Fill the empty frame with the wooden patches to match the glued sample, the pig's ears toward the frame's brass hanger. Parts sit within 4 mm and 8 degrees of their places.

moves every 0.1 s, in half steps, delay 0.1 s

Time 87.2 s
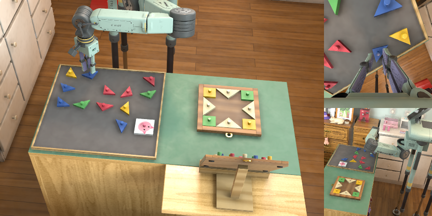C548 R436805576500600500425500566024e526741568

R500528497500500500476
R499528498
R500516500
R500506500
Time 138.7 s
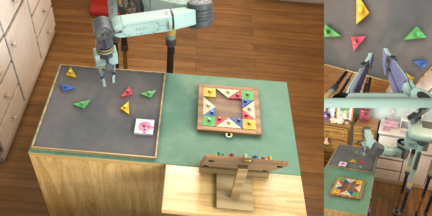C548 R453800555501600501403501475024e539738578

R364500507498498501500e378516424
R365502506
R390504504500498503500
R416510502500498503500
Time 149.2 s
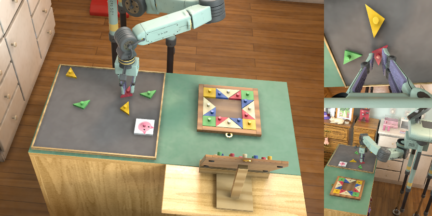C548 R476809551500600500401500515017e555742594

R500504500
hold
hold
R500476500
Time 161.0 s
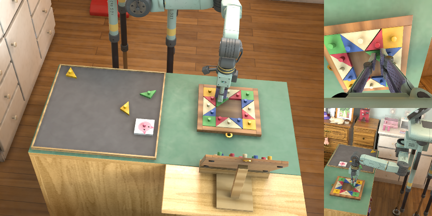C548 R567809542500600500520500598010e573757632

hold
hold
hold
R498502501503500500510
R498502501503500500506
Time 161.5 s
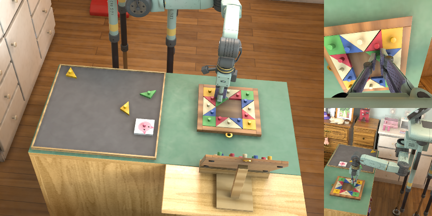C548 R566809542500600499520501598010e573757632

hold
hold
hold
hold
R500476500
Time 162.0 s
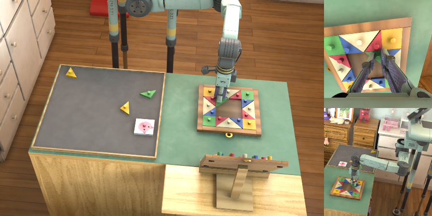C548 R566809543500600500520500598016e573757632

R496456501500502500508
R476456497498512501500
R448472492500522500500
R414484489500532500500
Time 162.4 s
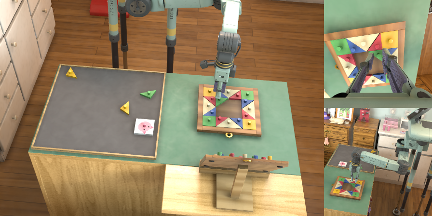C548 R563802542500600500525500597024e572754632

R389490485500538500500
R378496483500540500500
R376498484500540500500
R374500483501540502500
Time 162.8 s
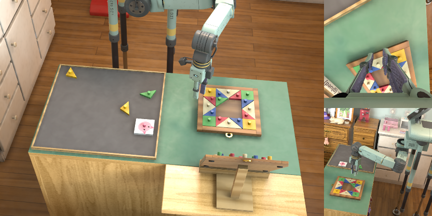C548 R540800539501600500550500587024e571752625

R378500483501540502500
R378500483500540500500
R378500485498540501500
R378500485500540503500
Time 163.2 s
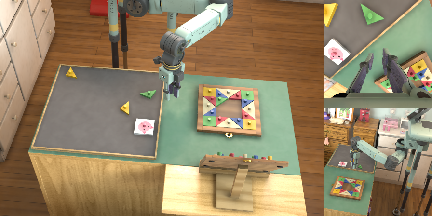C548 R514800536501600500573499569024e566751610

R374500483501540502500
R378500483500538500500
R381500483500540500500
R403504487500536503500
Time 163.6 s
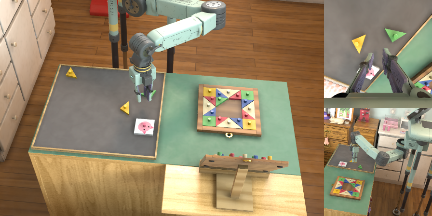C548 R488800532501600500589499545024e557750593

R424510489500532503500
R454516493498522501500
R478518496
R494518499
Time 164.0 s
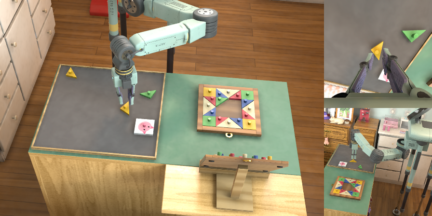C548 R475802530501600500596499526024e548751582

R500516500501500502500
hold
hold
R501500502
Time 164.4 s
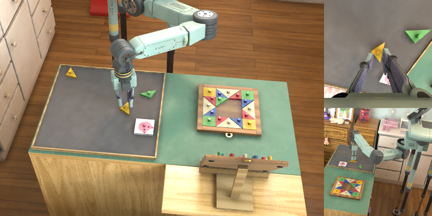C548 R474805530500600500597500526024e548753581

hold
R500504500
R497516500
R497528500500502500476
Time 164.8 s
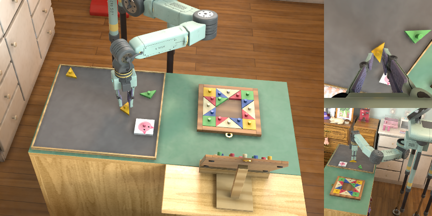C548 R474806530500600500596500526024e548753581

R497526500
R498516501
R500506500
hold
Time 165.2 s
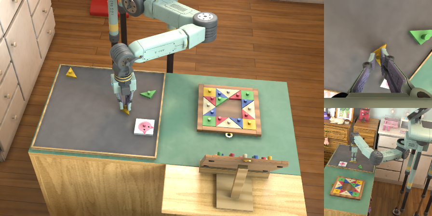C548 R474810530500600500597500525011e548755581

hold
hold
hold
R500476500
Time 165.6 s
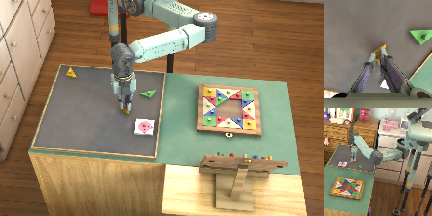C548 R474810530500600500597500525010e548755581

R504450499
R526440499499494498500
R552448498500486500500
R586466494500482500500
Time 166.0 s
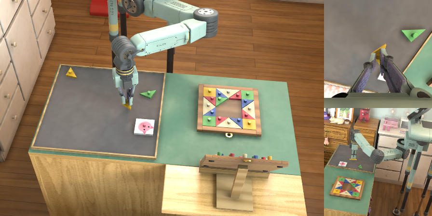C548 R477801530500600500596500528010e549751582

R609484492500480500500
R622496493500478500500
R625500493500478500500
R626500492502478499500
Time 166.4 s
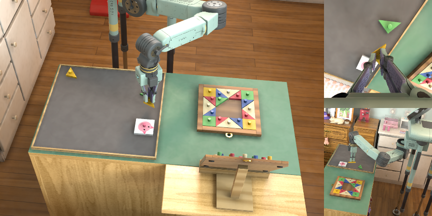C548 R500797529499600500591501542010e558751594

R624500492502478499500
R625500493500476497500
R625502493499476498500
R622500493499478498500
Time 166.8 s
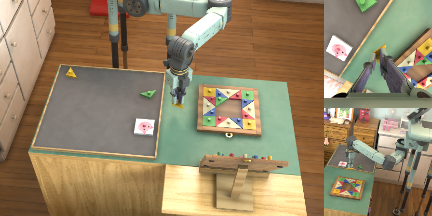C548 R526797527500600500583500557010e565752606

R624500492500478500500
R624500492499478498500
R619502492499478498500
R600506493500480497500
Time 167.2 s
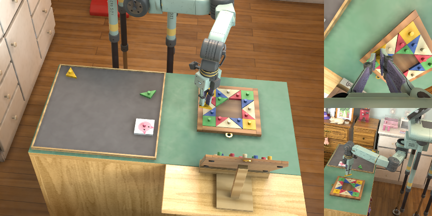C548 R552797526499600500572501569010e568753613

R577510495500482497500
R544514496499490498500
R520518498499494498500
R503518498
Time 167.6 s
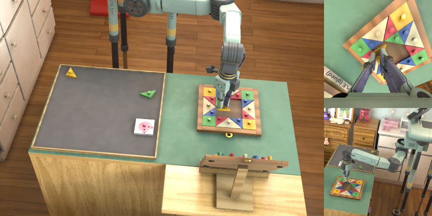C548 R566800525500600500565500576010e568754614

R499516498
R500510500
hold
hold
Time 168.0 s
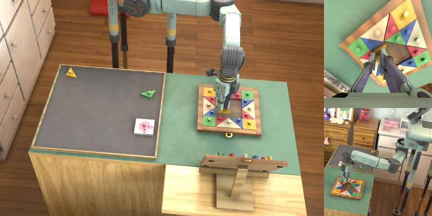C548 R566803525500600500564500577010e569756614

hold
R500512500
R500526500
R500530500
R499524498
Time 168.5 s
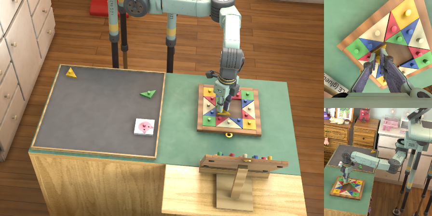C548 R566806525500600500564500577010e569757614

R498516497
R495510496
R493504497
R492502496
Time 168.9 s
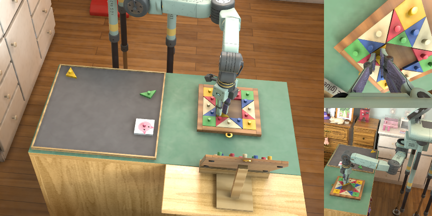C548 R565809524500600500564500577010e569759614

hold
hold
hold
R499500498500500500510
R499500498500500500509
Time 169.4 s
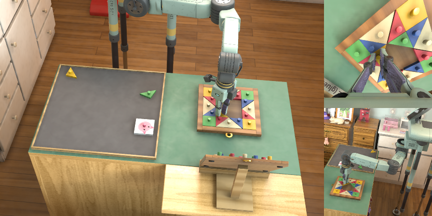C548 R565809524500600500564500577010e569759613

hold
hold
hold
hold
R501476502
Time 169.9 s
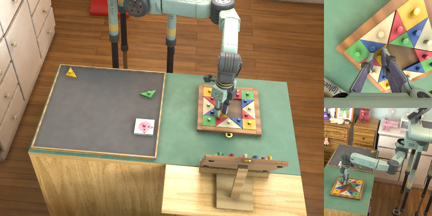C548 R564809524500600500564500577019e569759613

R497454502500498500505
R475454510500488500500
R445472519500474500500
R412484532500464500500
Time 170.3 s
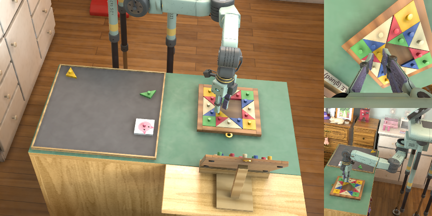C548 R563802525500600500562500579024e568755614

R389490543501458502500
R375496548501456502500
R371498549501454502500
R372500548501454502500
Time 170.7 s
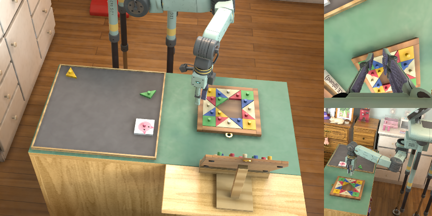C548 R541800533501600500537500593024e569752617

R371500549501454502500
R372500548500454503500
R376500545500456503500
R394506540501458502500
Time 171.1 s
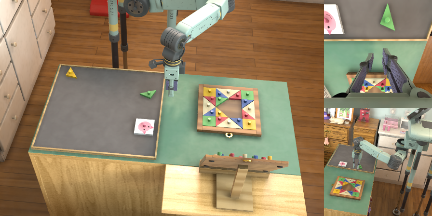C548 R515800543501600500505500600024e567747616

R419510530501464502500
R454516518501476502500
R479518508
R493518500501496502500
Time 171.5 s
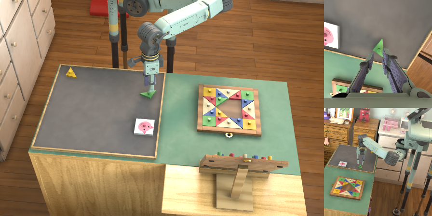C548 R497802549501600500480501598024e564742610

R497516500
hold
hold
hold
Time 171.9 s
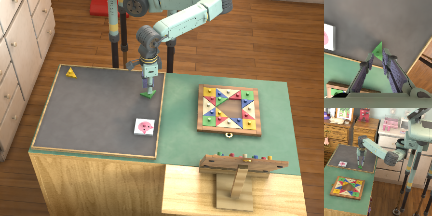C548 R497805550501600500478500598024e564744609

R499516498
R499530498498500501476
R499528498
R500516500
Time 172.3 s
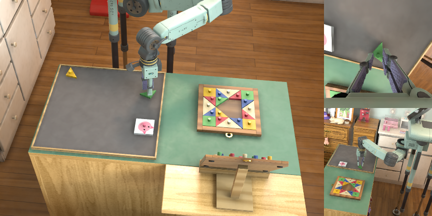C548 R496808549500600500478500598023e564745609

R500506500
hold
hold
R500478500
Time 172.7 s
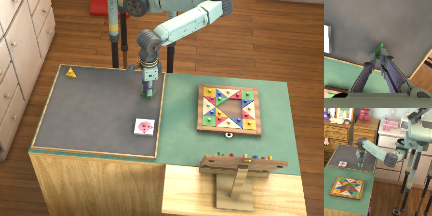C548 R496810549500600499478501598011e565746609

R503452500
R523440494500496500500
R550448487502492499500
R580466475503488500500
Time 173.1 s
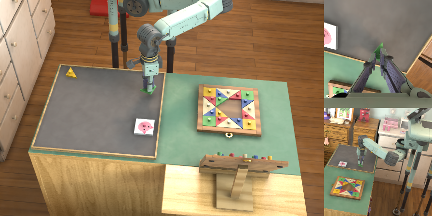C548 R498802549500600499477501597011e564743611

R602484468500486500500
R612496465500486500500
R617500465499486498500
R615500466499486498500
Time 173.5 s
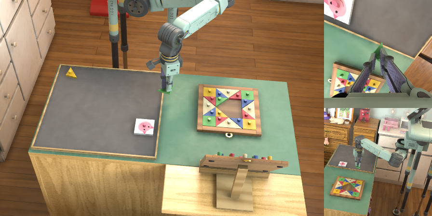C548 R518797543499600500468500595011e567744618

R614500467499486498500
R615500466500486497500
R612502465500486497500
R615502466499486498500
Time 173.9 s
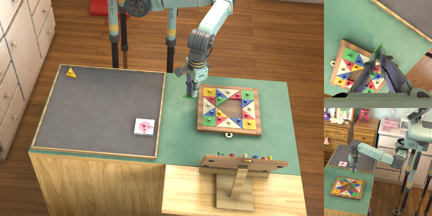C548 R542797536499600500459499591010e569746621

R615500466499486498500
R616500463499486498500
R610502465499486498500
R594506471498488497500
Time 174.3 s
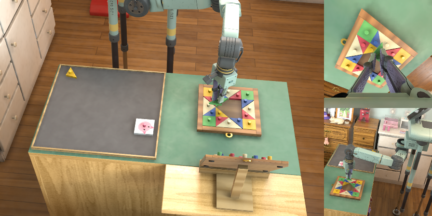C548 R566797529499600501450499586010e568748618

R570510478499490496500
R541514486500492497500
R516518491499496498500
R505518497
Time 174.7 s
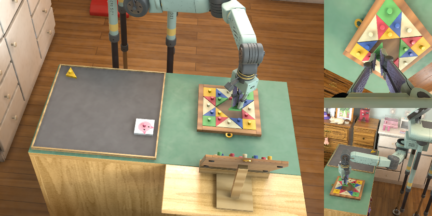C548 R581799524499600501443499582010e567750612

R502516499
hold
R499504498
hold
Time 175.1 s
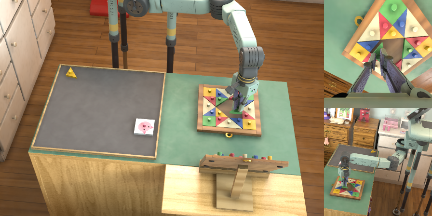C548 R582802524500600500443500582010e567751612

hold
hold
R500514500500502500500
R502526499500504500500
R502530499
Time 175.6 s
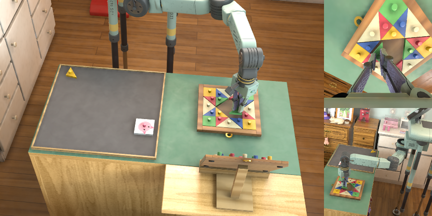C548 R582804524500600500443500582010e567752612

R502522499
R502516499
R504510495
R505506494
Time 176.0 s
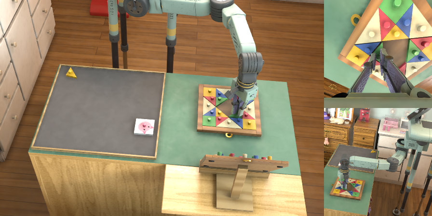C548 R582808523500600500444500583010e568754612

R504502492
hold
hold
R500500497500500500510
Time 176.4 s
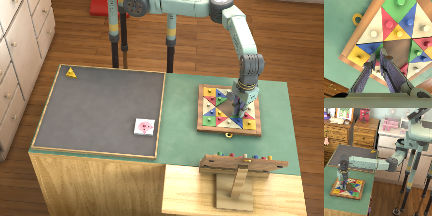C548 R583809522500600500444500583010e567755611

R500500497500500500509
hold
hold
hold
